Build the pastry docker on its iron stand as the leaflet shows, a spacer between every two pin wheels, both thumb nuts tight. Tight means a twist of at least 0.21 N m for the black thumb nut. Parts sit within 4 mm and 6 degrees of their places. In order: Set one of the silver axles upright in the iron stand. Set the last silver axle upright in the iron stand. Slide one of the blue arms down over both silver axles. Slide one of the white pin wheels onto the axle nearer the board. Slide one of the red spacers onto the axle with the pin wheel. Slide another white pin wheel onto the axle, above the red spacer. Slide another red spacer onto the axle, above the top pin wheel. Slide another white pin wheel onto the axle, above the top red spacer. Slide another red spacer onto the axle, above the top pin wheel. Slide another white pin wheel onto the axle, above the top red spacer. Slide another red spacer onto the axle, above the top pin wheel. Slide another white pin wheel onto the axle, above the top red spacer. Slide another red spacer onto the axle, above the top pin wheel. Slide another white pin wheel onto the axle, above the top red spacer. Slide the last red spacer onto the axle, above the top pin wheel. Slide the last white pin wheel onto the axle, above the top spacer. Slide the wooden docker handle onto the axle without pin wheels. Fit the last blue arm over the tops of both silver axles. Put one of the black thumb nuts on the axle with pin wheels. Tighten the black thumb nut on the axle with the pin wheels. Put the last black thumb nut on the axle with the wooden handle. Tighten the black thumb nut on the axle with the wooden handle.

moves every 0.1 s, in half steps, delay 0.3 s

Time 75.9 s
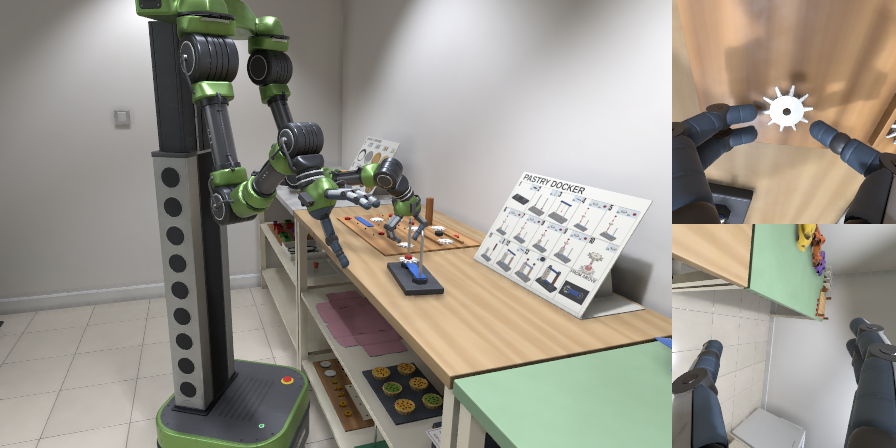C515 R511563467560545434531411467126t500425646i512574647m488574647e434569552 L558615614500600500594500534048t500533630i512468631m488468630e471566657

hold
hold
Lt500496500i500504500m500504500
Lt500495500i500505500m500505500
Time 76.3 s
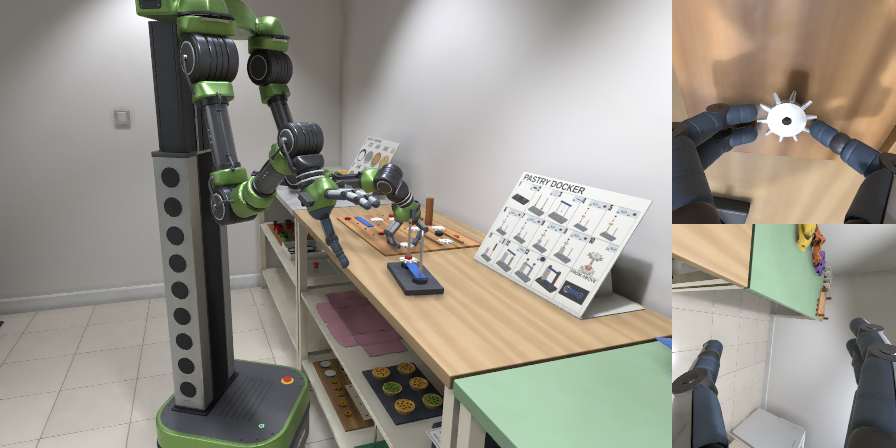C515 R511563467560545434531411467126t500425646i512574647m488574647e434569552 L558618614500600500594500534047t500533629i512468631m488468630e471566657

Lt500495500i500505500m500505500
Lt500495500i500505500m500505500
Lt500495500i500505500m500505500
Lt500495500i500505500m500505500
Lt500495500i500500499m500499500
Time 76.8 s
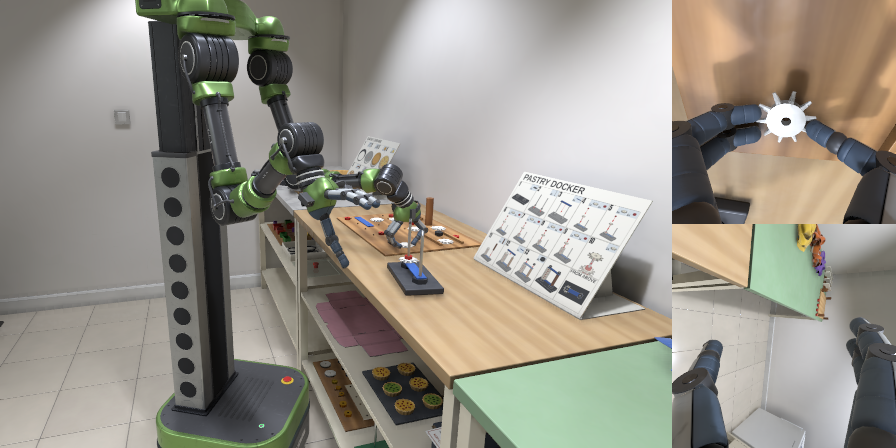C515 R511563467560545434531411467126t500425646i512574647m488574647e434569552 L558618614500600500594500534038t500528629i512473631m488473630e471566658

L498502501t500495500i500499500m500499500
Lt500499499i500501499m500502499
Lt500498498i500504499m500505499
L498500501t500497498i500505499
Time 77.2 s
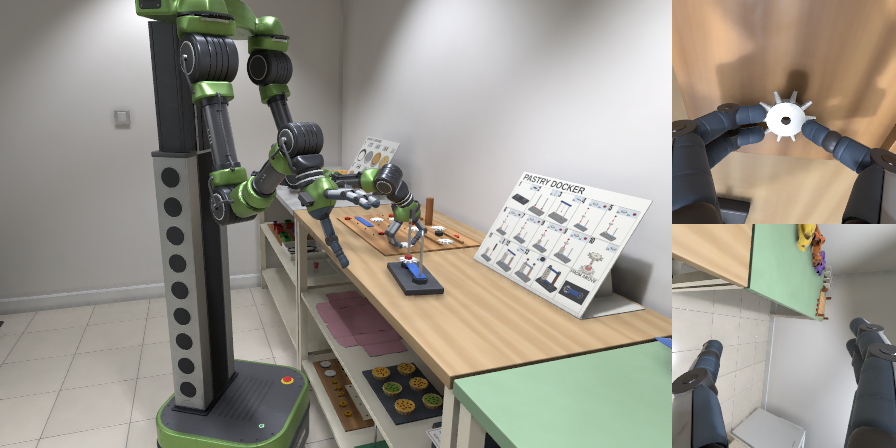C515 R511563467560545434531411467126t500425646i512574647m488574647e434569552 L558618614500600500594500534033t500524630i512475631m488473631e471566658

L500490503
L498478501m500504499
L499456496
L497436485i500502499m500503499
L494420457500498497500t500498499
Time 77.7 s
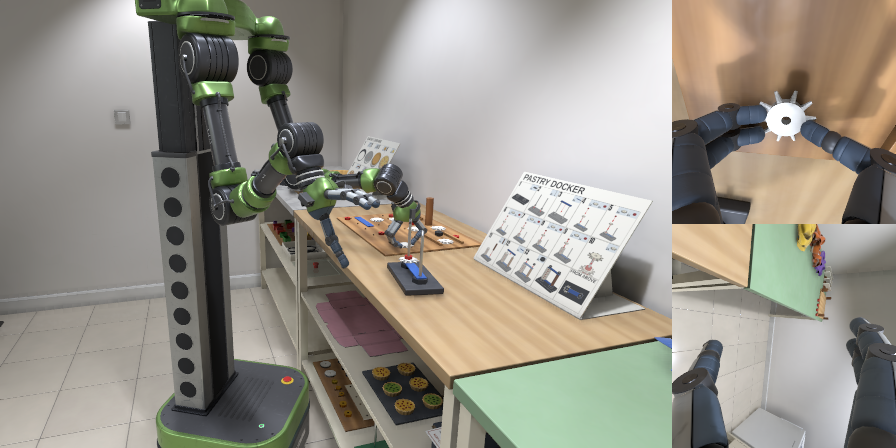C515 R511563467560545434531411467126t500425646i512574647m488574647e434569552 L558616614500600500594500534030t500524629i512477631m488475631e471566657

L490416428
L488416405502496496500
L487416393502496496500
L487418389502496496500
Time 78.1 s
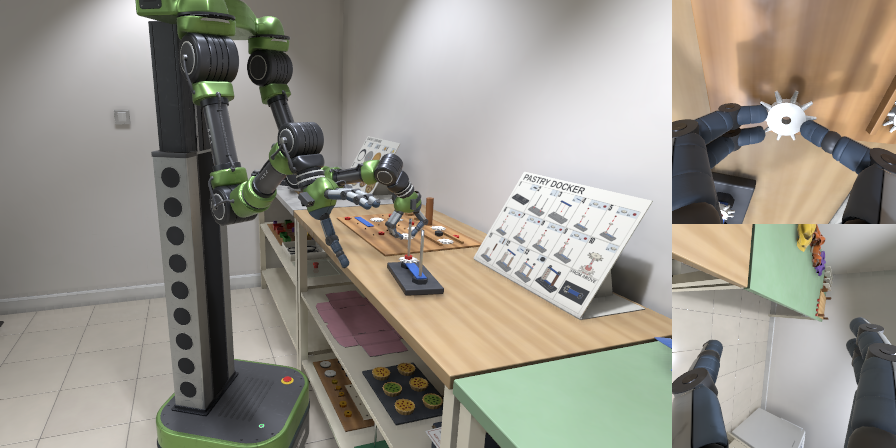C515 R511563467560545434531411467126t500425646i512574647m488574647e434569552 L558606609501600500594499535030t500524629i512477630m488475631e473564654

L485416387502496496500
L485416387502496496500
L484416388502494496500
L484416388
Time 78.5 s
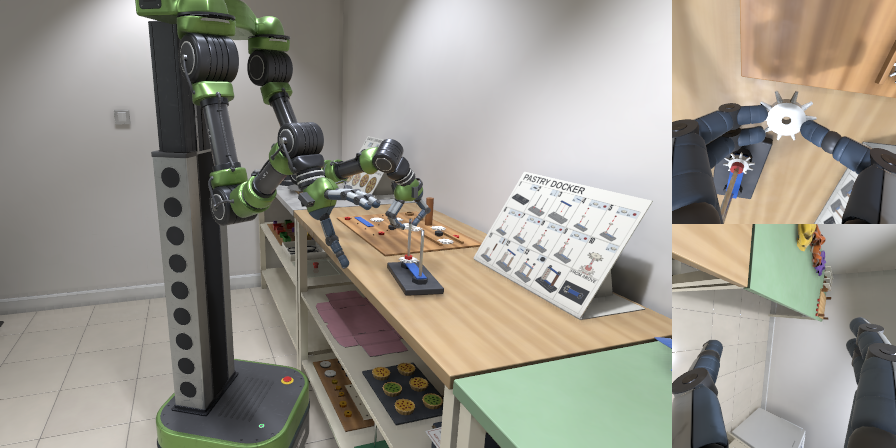C515 R511563467560545434531411467126t500425646i512574647m488574647e434569552 L556593591503600501593496537030t500524629i512477630m488475631e478559643

L484418388502496496500
L485430390501496494500
L487450396
L488484422
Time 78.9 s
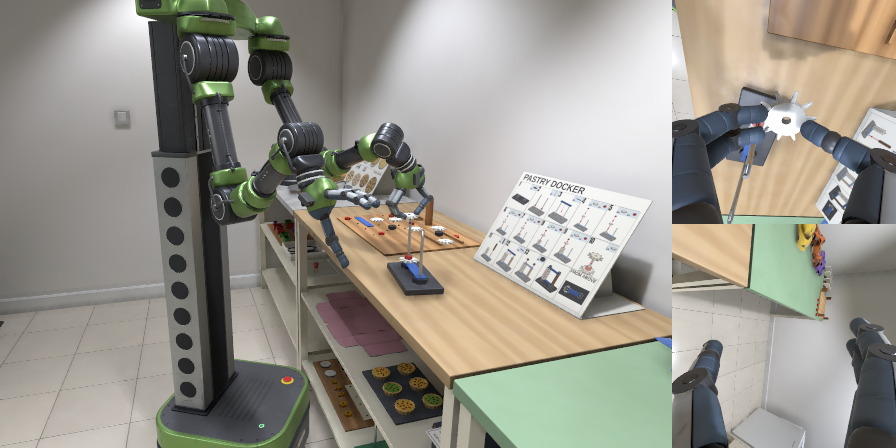C515 R511563467560545434531411467126t500425646i512574647m488574647e434569552 L554580573505600503592494539030t500524629i512477630m488475631e482549629

L492514451499498498500
L495522479
L498516494
hold
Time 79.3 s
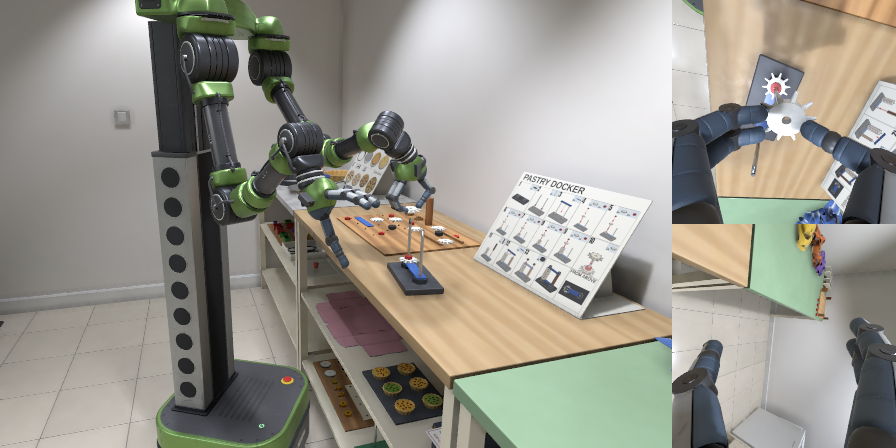C515 R511563467560545434531411467126t500425646i512574647m488574647e434569552 L552577558507600504591492541030t500524629i512477630m488475631e483540619

hold
hold
hold
L498500501
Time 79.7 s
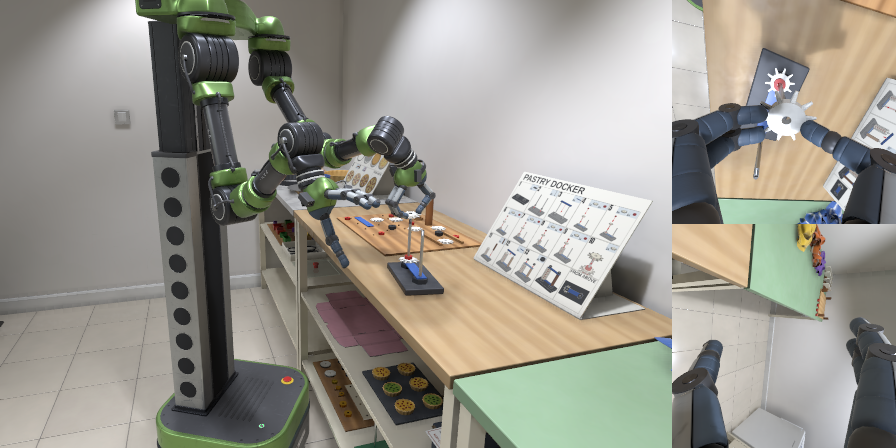C515 R511563467560545434531411467126t500425646i512574647m488574647e434569552 L552578558507600503591492541030t500524629i512477630m488475631e483540619

L500504503
L500508503
L498508504
L497510502
L497508502
L498510501
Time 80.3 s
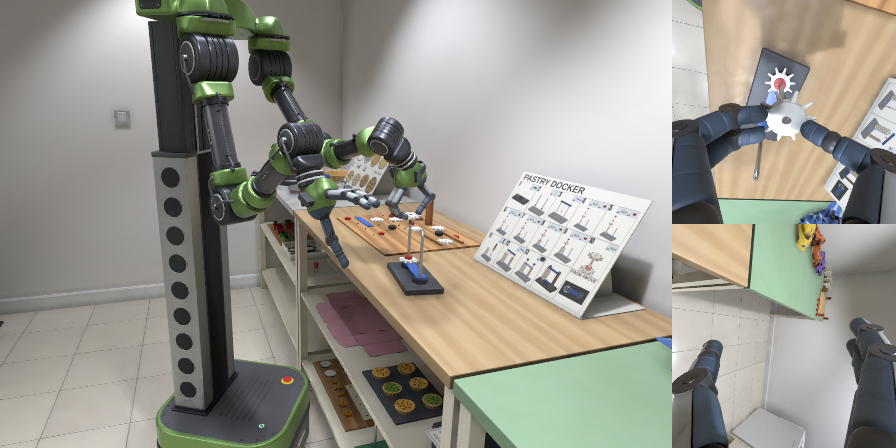C515 R511563467560545434531411467126t500425646i512574647m488574647e434569552 L552579558507600503591492541030t500524629i512477630m488475631e483540619

L497510500
L497512500
L496512501
L497512502
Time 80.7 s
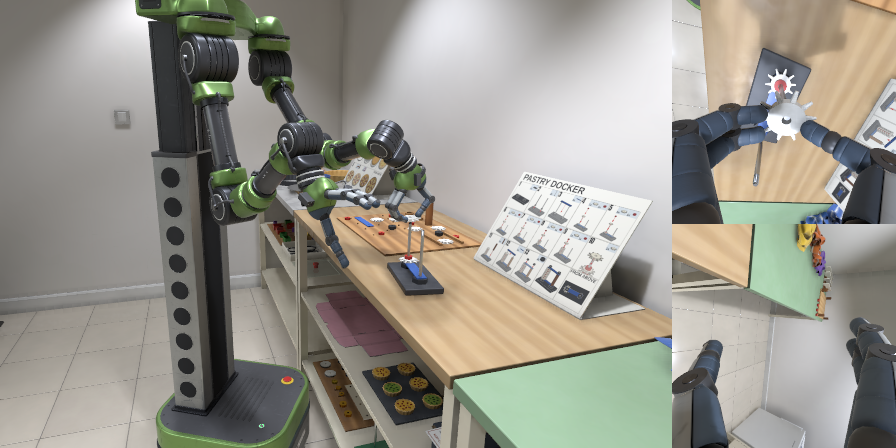C515 R511563467560545434531411467126t500425646i512574647m488574647e434569552 L552581558507600503591492541030t500524629i512477630m488475631e483540619

L497512502
L497510502
hold
hold
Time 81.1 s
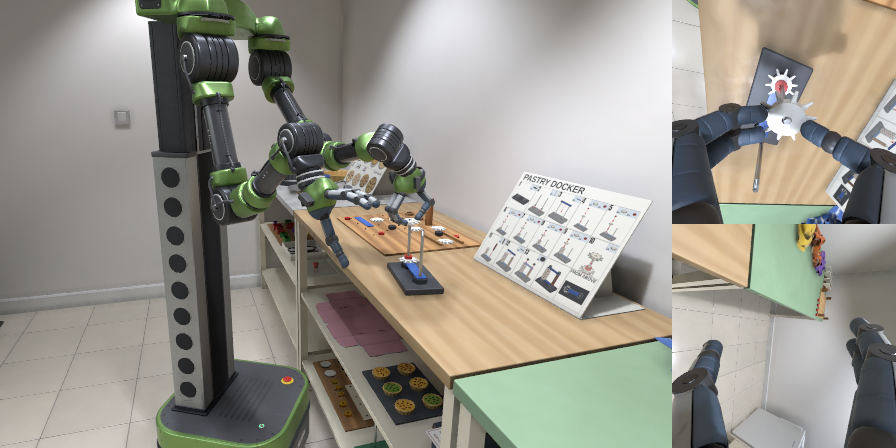C515 R511563467560545434531411467126t500425646i512574647m488574647e434569552 L552583557507600503591492541030t500524629i512477630m488475631e483541619

hold
L500498503
hold
L500500503
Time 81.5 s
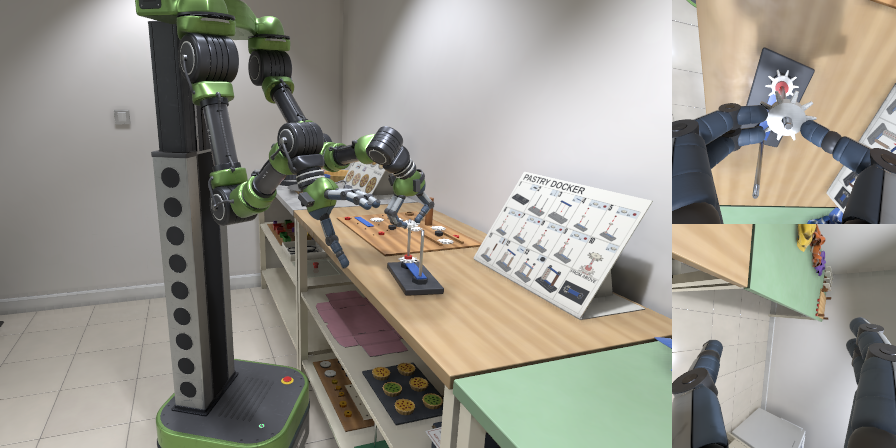C515 R511563467560545434531411467126t500425646i512574647m488574647e434569552 L552584557507600503591492541030t500524629i512477630m488475631e483541619

L501518504497500507500
L502540506493500515500
L502564506493500515500
L502578506
L501578504
L498568504
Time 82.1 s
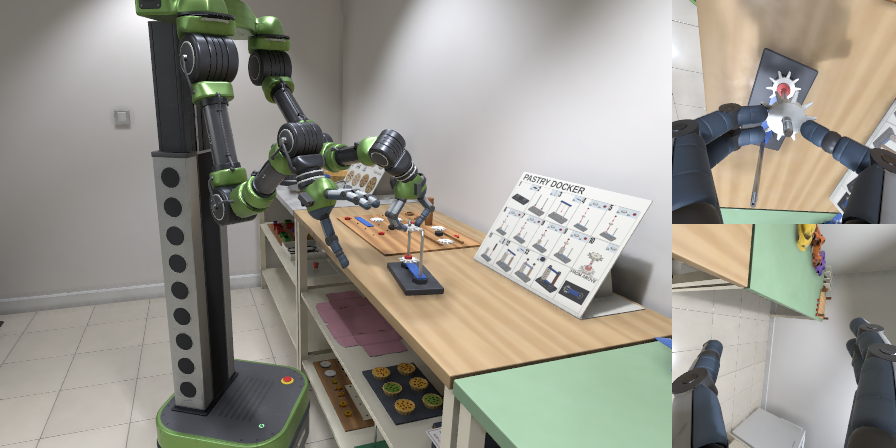C515 R511563467560545434531411467126t500425646i512574647m488574647e434569552 L552591558501600501591499541030t500524629i512477630m488475631e484540620

L497544502
Lt500498500i500503499
hold
hold
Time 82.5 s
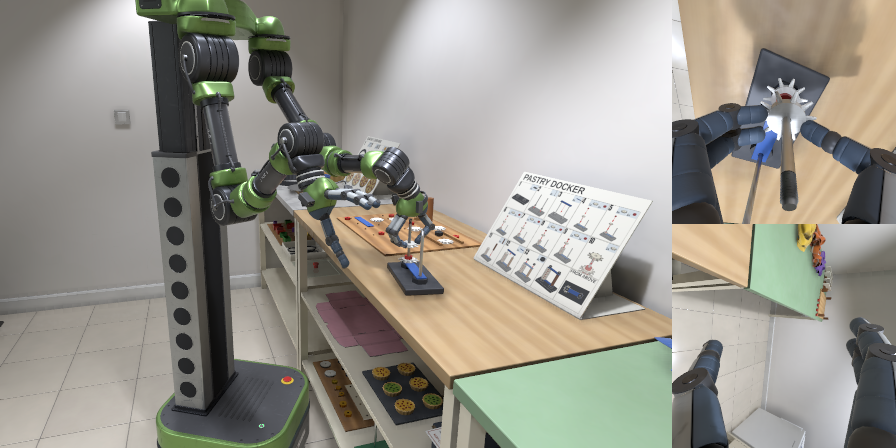C515 R511563467560545434531411467126t500425646i512574647m488574647e434569552 L552601558500600500591500541030t500524629i512477630m488475631e485540620

Li500502499
Lt500497499
Lt500499500i500501500m500501500
L500496503t500501500i500501500m500501500
L500482503t500502500i500498500m500498500
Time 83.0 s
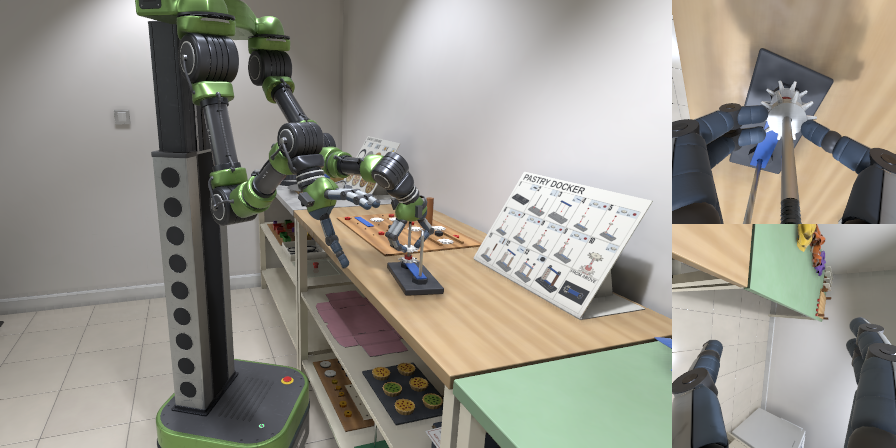C515 R511563467560545434531411467126t500425646i512574647m488574647e434569552 L552602558500600500591500541031t500524629i512477630m488476631e485540620

L500458503t500503500i500497500m500497500
L498426501t500504500i500495500m500495500
L497396502t500504500i500495500
L499378508m500498500
L497370520500498500500
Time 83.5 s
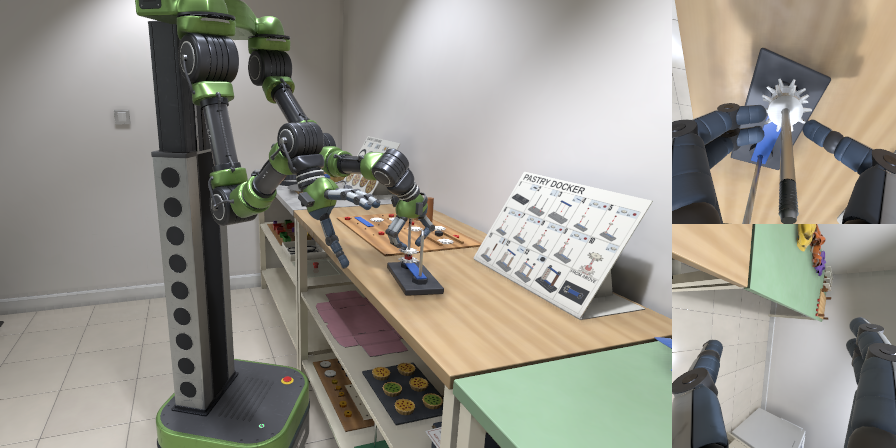C515 R511563467560545434531411467126t500425646i512574647m488574647e434569552 L553595558501600500591500541038t500528630i512474631m488472631e485541620

L498394548501494502500
L497440588501492502500
L496486624501488502500
L495514644501488502500
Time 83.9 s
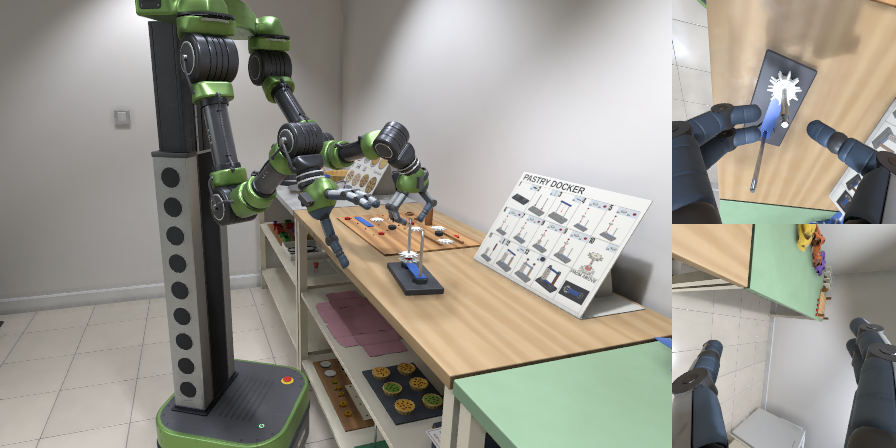C515 R511563467560545434531411467126t500425646i512574647m488574647e434569552 L552578560501600500591499542042t500530630i512471631m488471631e485540621

L494524652500486500500
L494528652500486500500
L497530653501486502500
L501530652501486502500
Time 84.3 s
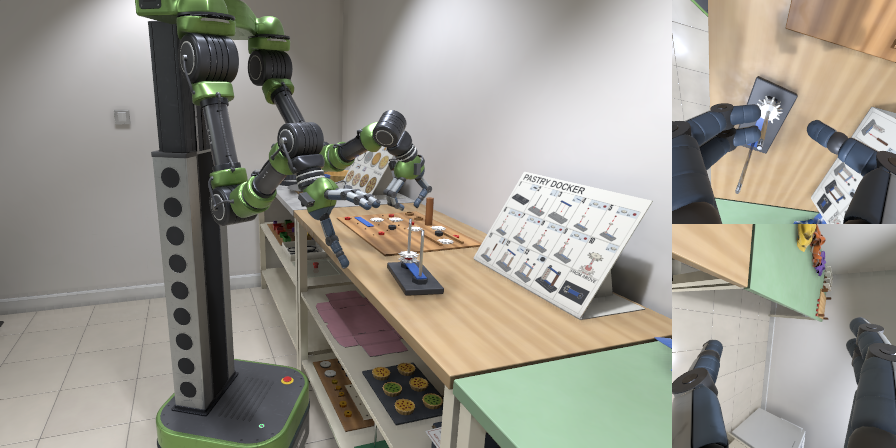C515 R511563467560545435531411467126t500425646i512574647m488574647e434569552 L552577580500600500588500547042t500530630i512471631m488471631e482551633

L505530651501486502500
L508530652500486500500
L514530653500486500500
L520530651500486500500
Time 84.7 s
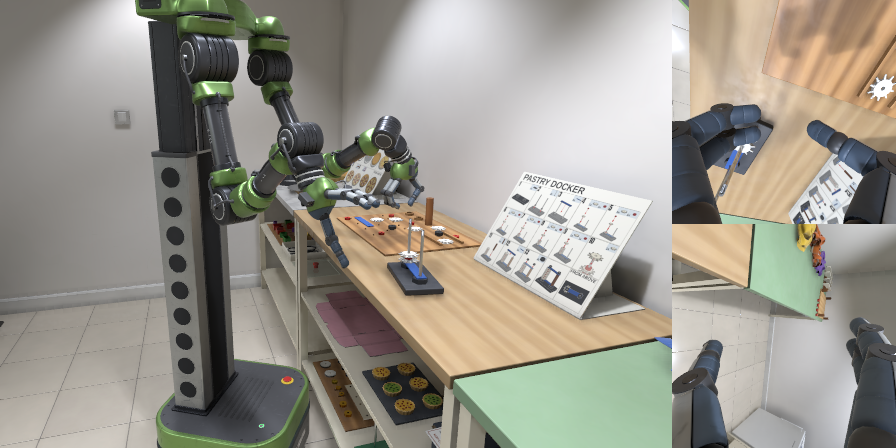C515 R511563467560545435531411467126t500425646i512574647m488574647e434569552 L552583606500600499584501555042t500530630i512471631m488471631e477560647

L524530650501486502500
L530530648501486502500
L535530648500486500500
L541530646500486500500
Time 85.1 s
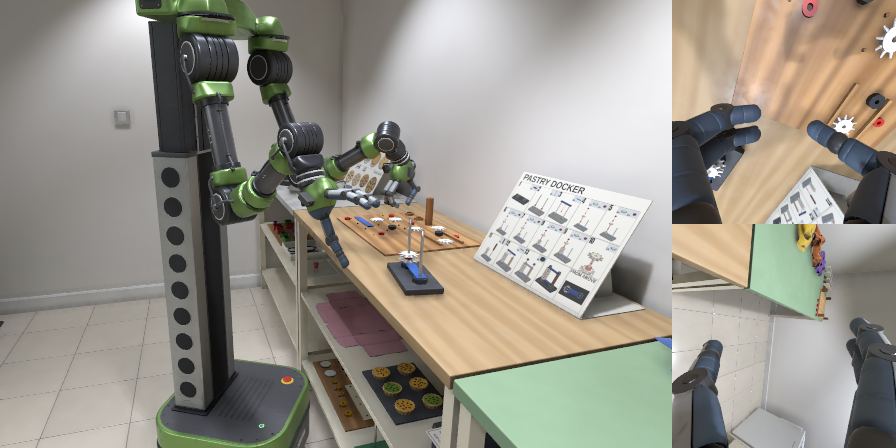C515 R511563467560545435531411467126t500425646i512574647m488574647e434569552 L556588630499600499579501561042t500530630i512471631m488471631e473565658

L544530643500486500500
L548530643500486500500
L550530641502486499500
L550530641502486499500
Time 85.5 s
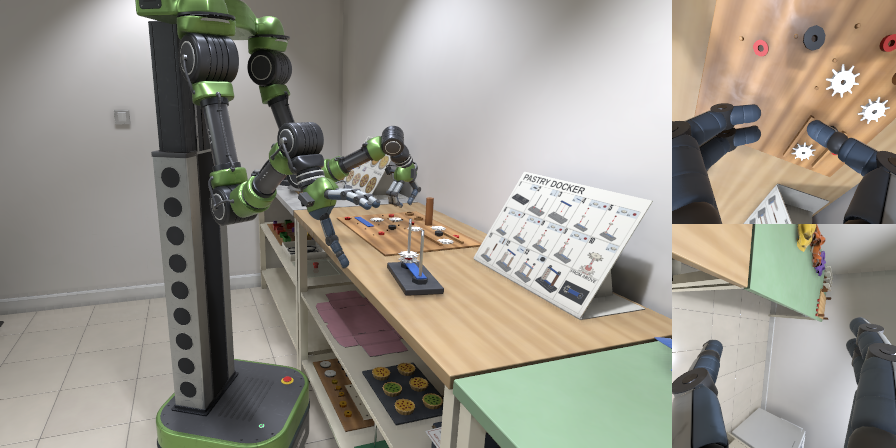C515 R511563467560545435531411467126t500425646i512574647m488574647e434569552 L561592649499600499575502566042t500530630i512471631m488471631e473567666

L546538632502486499500
L541548618502488499500
L531556591500490500500
L520560559
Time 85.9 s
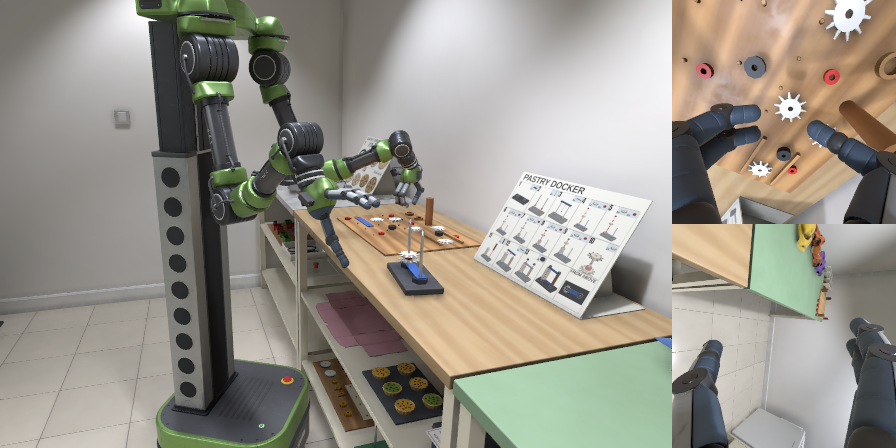C515 R511563467560545434531411467126t500425646i512574647m488574647e434569552 L570598674498600499569502572042t500530630i512471631m488471631e476566672

L511552532
L503534515
hold
hold
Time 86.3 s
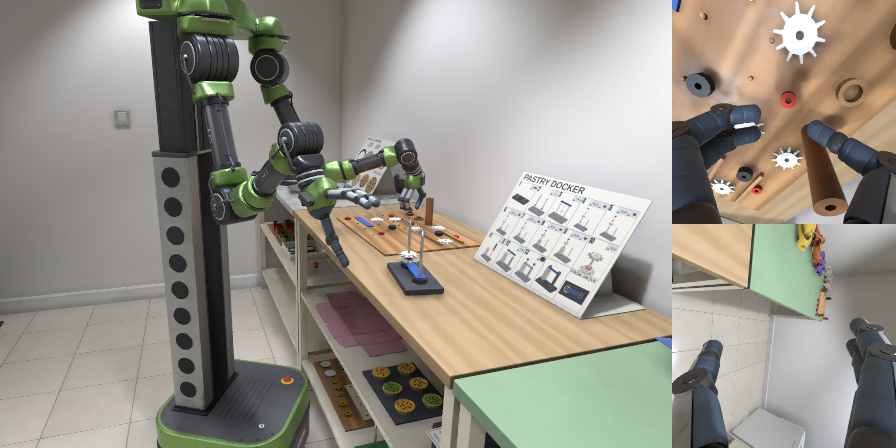C515 R511563467560545434531411467126t500425646i512574647m488574647e434569552 L574606683498600498567503575042t500530630i512471631m488471631e478565675

hold
hold
L497516500t500495500i500505500m500505500
L496532501
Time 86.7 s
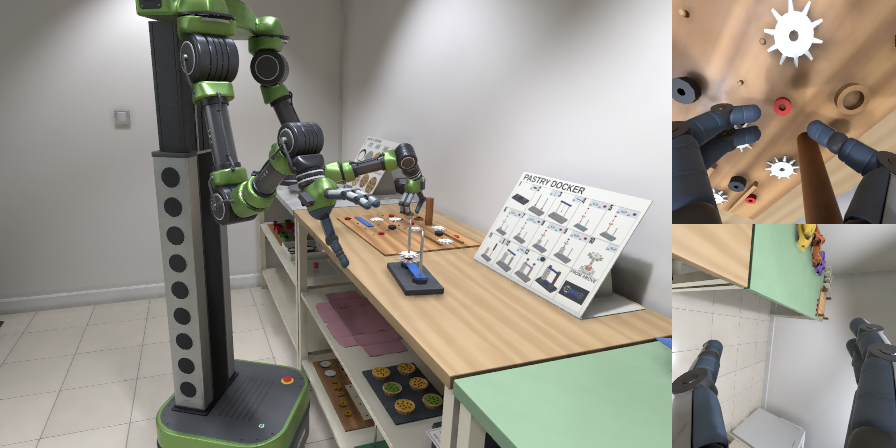C515 R511563467560545434531411467126t500425646i512574647m488574647e434569552 L574608684498600499567502575042t500530630i512471631m488471631e478565675

L494542499t500495500i500505500m500505500
L496542501t500497499i500502499m500502499
L497538500t500499500i500501500
L498532501500500497500i500501500m500501500
hold
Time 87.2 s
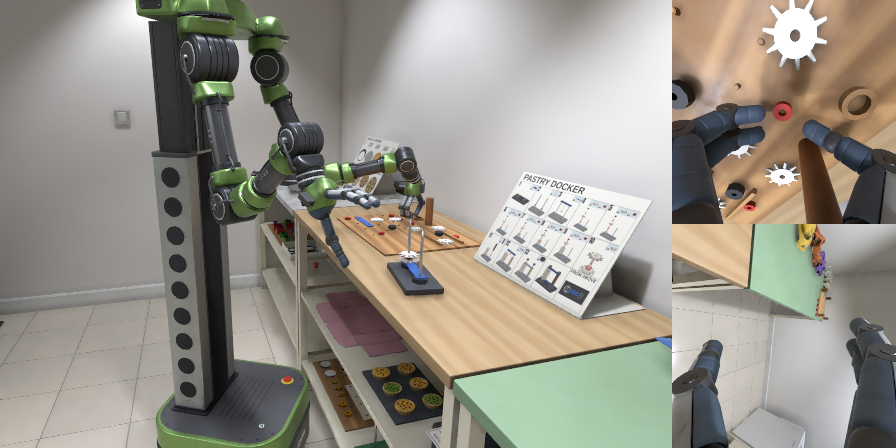C515 R511563467560545434531411467126t500425646i512574647m488574647e434569552 L574614684498600499566502575031t500525629i512476630m488476631e477566675

L498510501
hold
hold
hold
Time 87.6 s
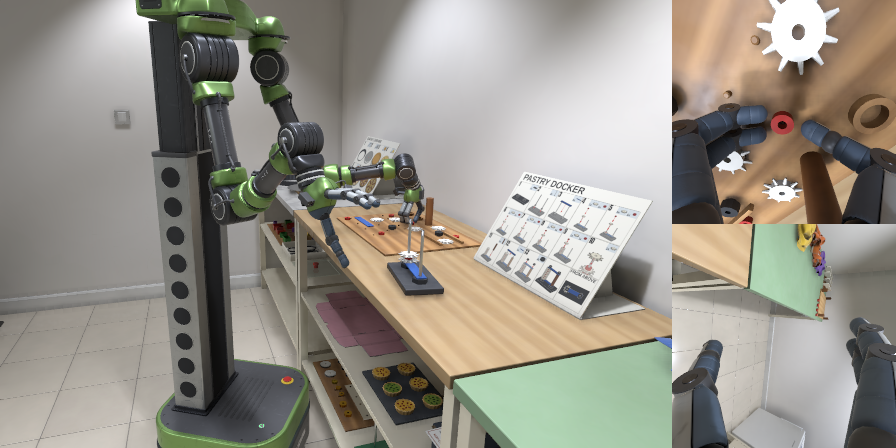C515 R511563467560545434531411467126t500425646i512574647m488574647e434569552 L574618684499600499566501575030t500524629i512477630m488477631e476566675

Lt500495500i500505500m500505500
hold
Li500505500m500505500
Lt500496501i500505500m500505500
Lt500496501i500505500m500505500
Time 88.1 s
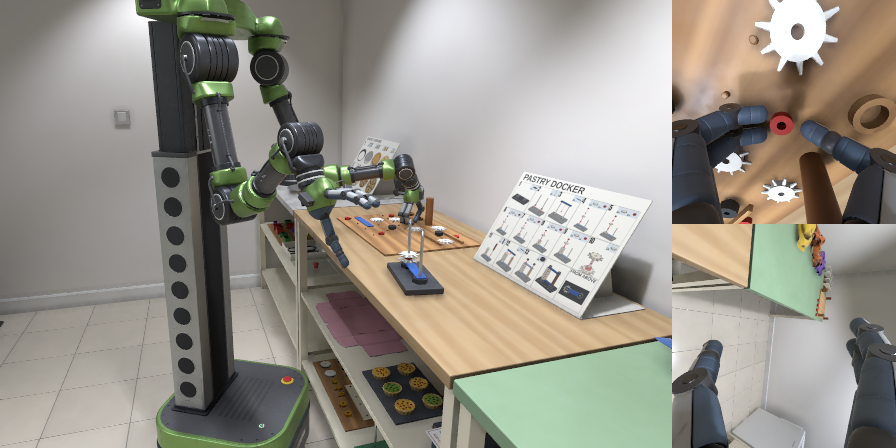C515 R511563467560545434531411467126t500425646i512574647m488574647e434569552 L574618684500600499566501575023t500521629i512480630m488480631e476566675

Lt500496501i500505500m500505500
Lt500496500i500505500m500505500
Lt500499500i500500499m500501500
Lt500498498i500501498m500502498
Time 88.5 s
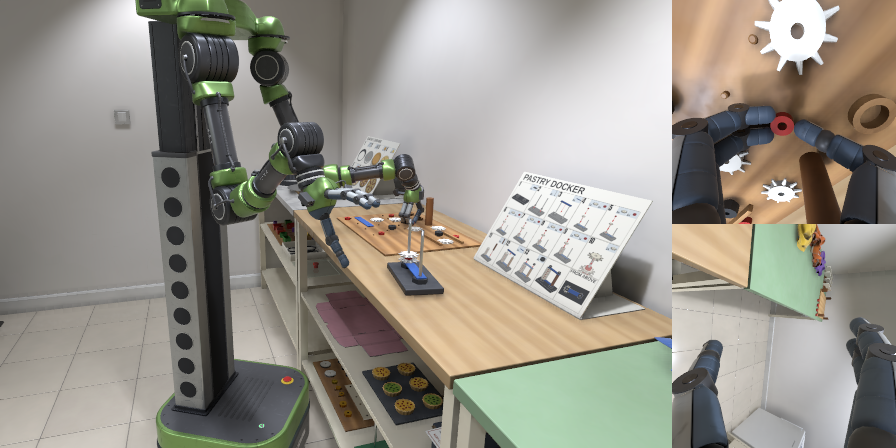C515 R511563467560545434531411467126t500425646i512574647m488574647e434569552 L574618684500600499566501575015t500517629i512485631m488485631e476566675

Lt500496497i500502498m500503497
L496496501t500496498m500503498
L496484501
L495466494
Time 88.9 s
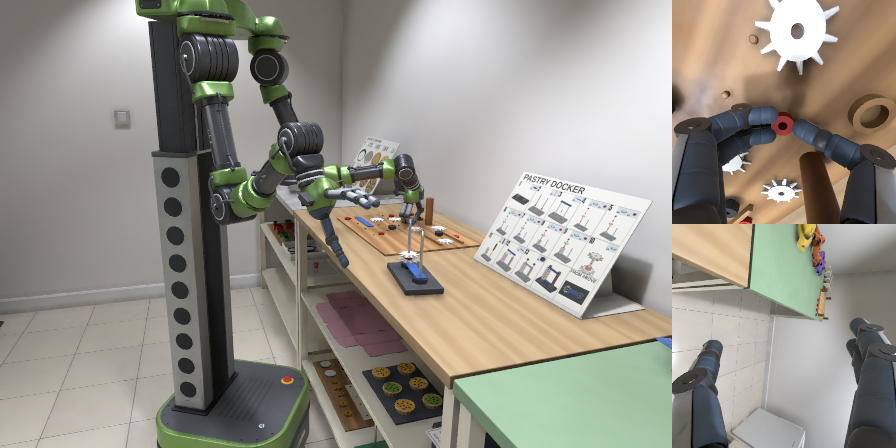C515 R511563467560545434531411467126t500425646i512574647m488574647e434569552 L574618684500600499566501575013t500516629i512486630m488486631e476566675

L496444484
L492434454500504500500
L486434419500508500500
L478442388500512500500
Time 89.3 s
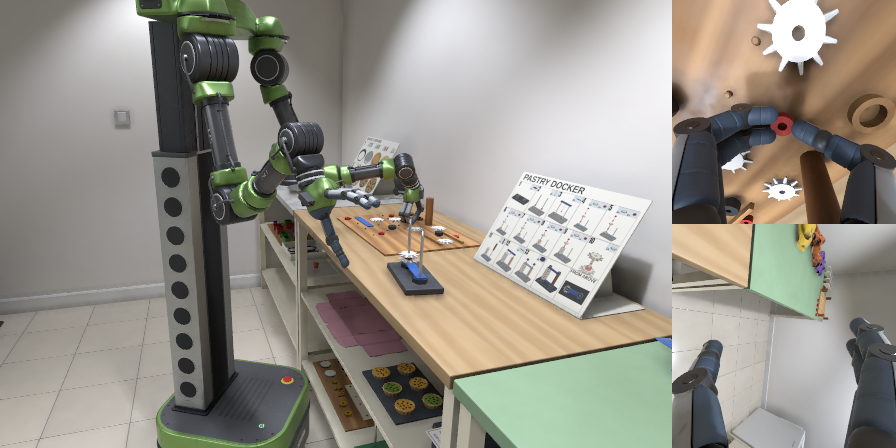C515 R511563467560545434531411467126t500425646i512574647m488574647e434569552 L573615683499600499566501575012t500515628i512486630m488486631e476566675

L475450370500514500500
L472452362500514500500
L474454361500514500500
L474454361500514500500
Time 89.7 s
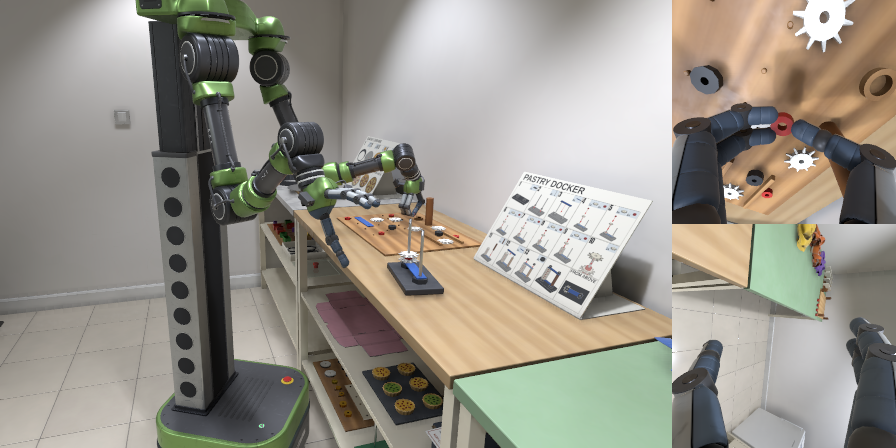C515 R511563467560545434531411467126t500425646i512574647m488574647e434569552 L571604668500600499570501571012t500515628i512486630m488486631e475566671

L474454361502512499500
L474454361500512500500
L473454359500514500500
L474454361499514498500
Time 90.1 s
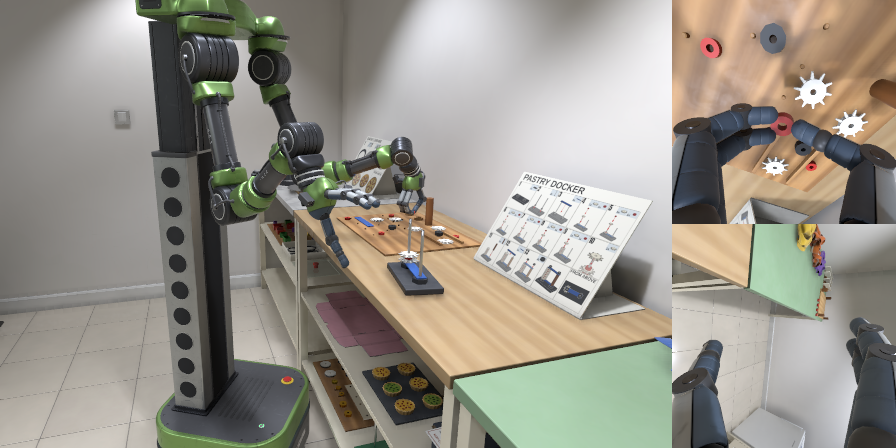C515 R511563467560545434531411467126t500425646i512574647m488574647e434569552 L568598649500600500575500566012t500515628i512486630m488486631e476565664

L474454361499514498500
L474452361499514498500
L474454361500514500500
L474452361500514500500
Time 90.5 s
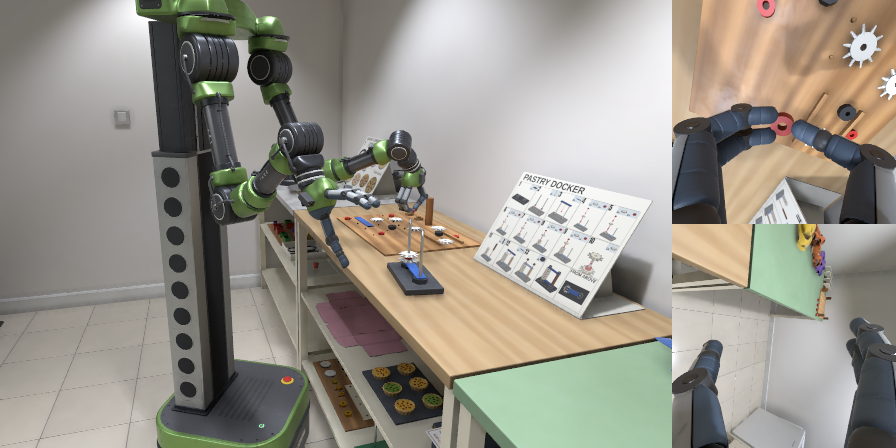C515 R511563467560545434531411467126t500425646i512574647m488574647e434569552 L564591627501600501579499561012t500515628i512486630m488486631e478562656

L474454361502514499500
L474452361500514500500
L474454361499514498500
L473452364499514498500
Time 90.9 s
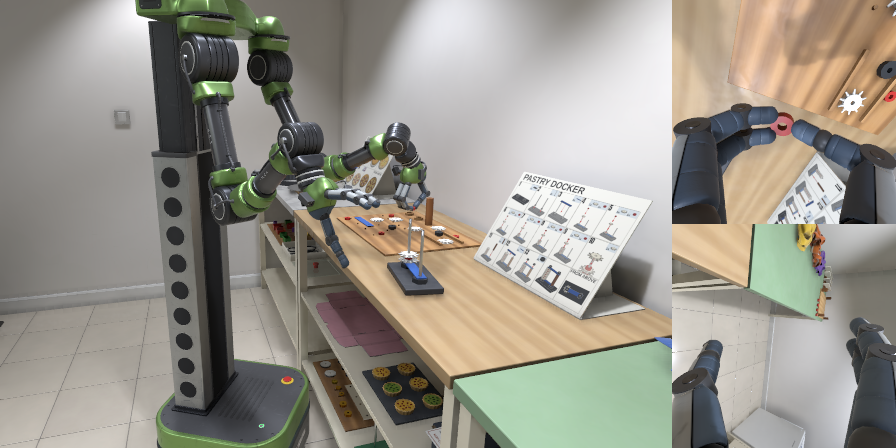C515 R511563467560545434531411467126t500425646i512574647m488574647e434569552 L560584605501600501584498555012t500515628i512486630m488486631e482557644

L473454364499514498500
L473462367499512498500
L475476373499512498500
L478500395500510500500m500504497
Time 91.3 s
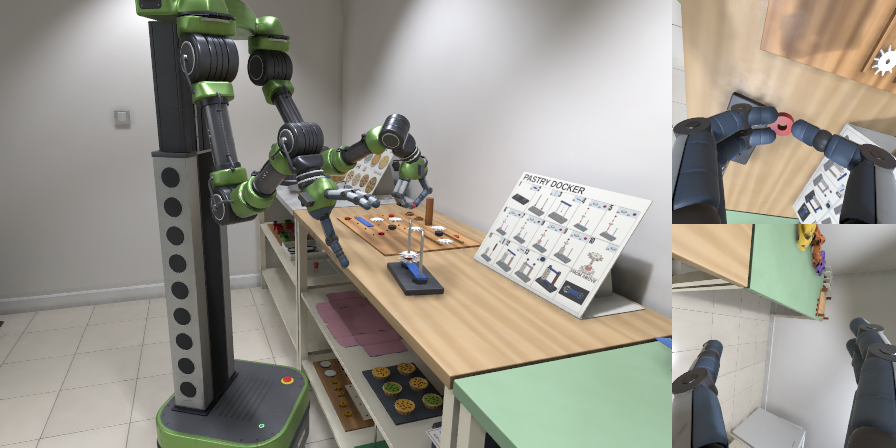C515 R511563467560545434531411467126t500425646i512574647m488574647e434569552 L556576580502600501588497547012t500515628i512486630m488486631e484549631

L486524429
L490534463500504500500
L495526486499502498500
Lt500499501i500502500m500503499
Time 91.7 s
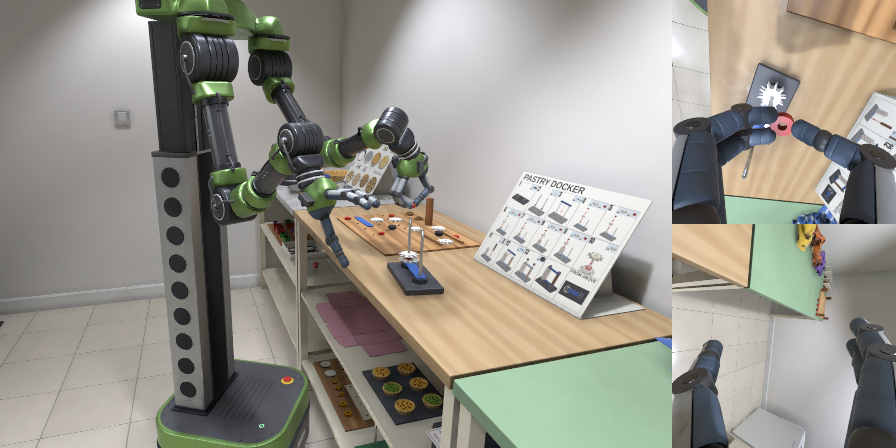C515 R511563467560545434531411467126t500425646i512574647m488574647e434569552 L553574563503600502590497542012t500515628i512486630m488486630e485540621

hold
Lt500499500
Lt500498499i500501499
hold
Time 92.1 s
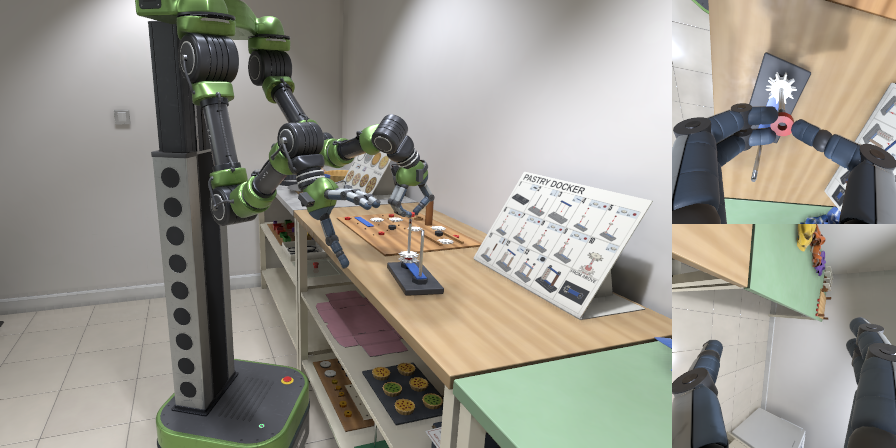C515 R511563467560545434531411467126t500425646i512574647m488574647e434569552 L552578559503600502591497541013t500516629i512486630m488486630e484540620

L500502503
L500506503
L498510504
L497510502
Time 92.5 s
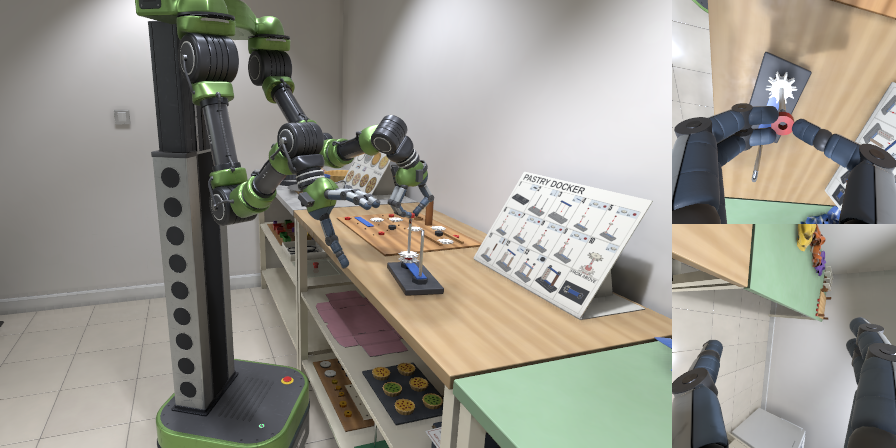C515 R511563467560545434531411467126t500425646i512574647m488574647e434569552 L552578559503600502591497541013t500516630i512486630m488486630e484540620

L497510502
L498510501
L497510502
L496512501
